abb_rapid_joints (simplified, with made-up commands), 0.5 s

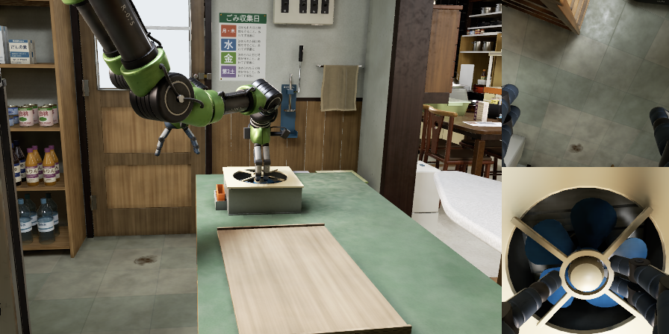R joints -29 25 68 30 -66 127, 573 108 92, 2 -1 -100, -24 -97 1, 45, tips 0 -31 145, 12 31 146, -12 31 146. L joints 41 32 52 -27 -114 -45, 442 594 68, 0 0 -100, -100 0 0, 126, tips 0 75 145, 12 -74 147, -12 -74 147. Torso joints 719. Base. Camera 65 -1089 427, 36 90 -24, 93 -37 2
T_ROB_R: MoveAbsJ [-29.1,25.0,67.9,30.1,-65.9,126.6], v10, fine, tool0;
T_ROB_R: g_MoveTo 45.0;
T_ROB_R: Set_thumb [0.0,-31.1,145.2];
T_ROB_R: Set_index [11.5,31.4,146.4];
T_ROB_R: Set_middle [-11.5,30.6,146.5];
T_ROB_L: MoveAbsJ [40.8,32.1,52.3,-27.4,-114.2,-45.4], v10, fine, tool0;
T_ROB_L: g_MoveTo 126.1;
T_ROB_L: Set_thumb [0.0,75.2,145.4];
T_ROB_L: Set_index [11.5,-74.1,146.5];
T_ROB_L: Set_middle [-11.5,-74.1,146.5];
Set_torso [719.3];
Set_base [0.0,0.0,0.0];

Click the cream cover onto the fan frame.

T_ROB_R: MoveAbsJ [-29.0,26.1,66.2,30.0,-66.3,126.7], v20, fine, tool0;
T_ROB_R: g_MoveTo 46.8;
T_ROB_R: Set_thumb [0.0,-32.9,145.3];
T_ROB_R: Set_index [11.5,33.1,146.5];
T_ROB_R: Set_middle [-11.5,32.3,146.5];
T_ROB_L: MoveAbsJ [40.8,32.2,52.2,-27.4,-114.1,-45.4], v10, fine, tool0;
Set_base [0.1,0.0,0.0];
